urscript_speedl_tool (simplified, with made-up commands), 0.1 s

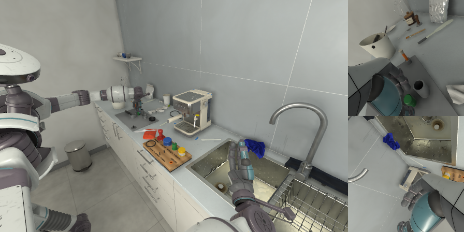R 219 372 465, 10 -70 70, 3 71 70, 36, tips 21 30 153, 34 86 155, 9 86 155. L -390 644 1424, 0 100 0, 63 0 -78, 38, tips 21 -29 153, 33 -87 154, 9 -87 154. Base. Camera 696, -2 45 89, 100 5 0

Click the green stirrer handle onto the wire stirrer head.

right: speedl(in_tool([0.000, 0.000, 0.000, 0.00, 0.00, 0.00]), a=5)
right: rq_move(178)
right: set_thumb([0.000, 0.000, 0.000])
right: set_index([0.000, 0.000, 0.000])
right: set_middle([0.000, 0.000, 0.000])
left: speedl(in_tool([0.008, -0.008, 0.045, 0.00, 0.00, 0.00]), a=5)
left: rq_move(188)
left: set_thumb([0.001, -0.028, 0.000])
left: set_index([0.000, 0.018, 0.000])
left: set_middle([0.000, 0.018, 0.000])
set_base([0.000, 0.000, 0.00])
